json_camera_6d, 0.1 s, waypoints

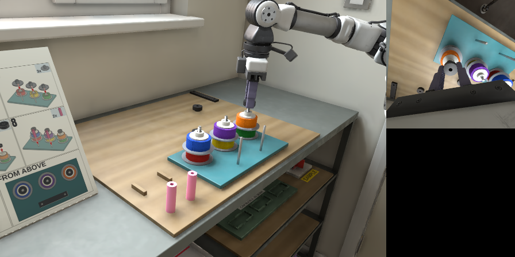R 150 -73 874, -6 91 42, -5 41 -91, 29. Base. Camera 404, 7 -91 -41
{"arm": {"position": [0.150, -0.073, 0.874], "rotation": [0.997, 0.080, -0.021, -0.053, 0.414, -0.909], "gripper": 0.029}, "base": [0.000, 0.000, 0.000]}

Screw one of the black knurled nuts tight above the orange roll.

{"arm": {"position": [0.149, -0.065, 0.878], "rotation": [0.997, 0.078, -0.025, -0.055, 0.411, -0.910], "gripper": 0.019}, "base": [0.000, 0.000, 0.000]}
